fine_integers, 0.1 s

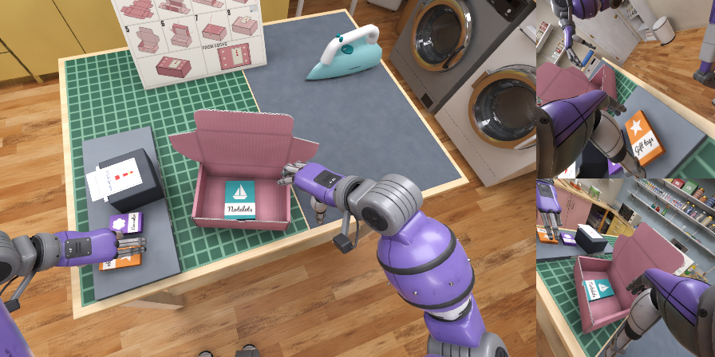R 430 -254 162, 7 6 -100, 82 57 9, 96, tips 15 -12 123, 21 106 124, 4 106 125, -13 107 121. L 390 164 63, 26 1 -97, -5 100 0, 96, tips 15 12 123, 24 -104 125, 6 -106 125, -10 -40 66. Base. Camera 222 -121 719, 43 -11 -90, -13 -99 6
42973,-25407,16163,14326,27528,1253,9600,1519,-1242,12295,2082,10553,12424,414,10617,12537,-1278,10664,12149,38954,16396,6297,-731,28820,96,9600,1494,1216,12290,2388,-10426,12482,624,-10600,12537,-988,-4043,6599,0,0,0

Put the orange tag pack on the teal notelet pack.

42950,-25397,16137,14327,27528,1254,9600,1525,-1242,12280,2101,10544,12423,401,10593,12538,-1282,10607,12159,38868,16283,5097,-732,28821,96,8935,1494,116,12490,2388,-9826,12582,624,-10000,12537,-986,-4043,6607,3,3,1
